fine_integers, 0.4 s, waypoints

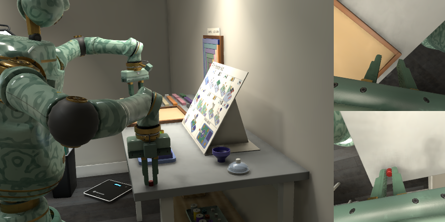R 416 -273 17, -1 -1 -100, 100 -1 -1, 12. L 442 353 130, 1 0 -100, -89 -46 -1, 34. Base. Camera 324 -1183 414, 15 96 -22, 98 -17 -5
41572,-27328,1719,22288,22135,-129,1247,44246,35337,12976,-26813,16284,-122,3377,0,0,0

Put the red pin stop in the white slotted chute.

41818,-25466,4793,22287,22130,-125,16,44244,35349,12974,-26813,16284,-122,3377,13,-5,-3
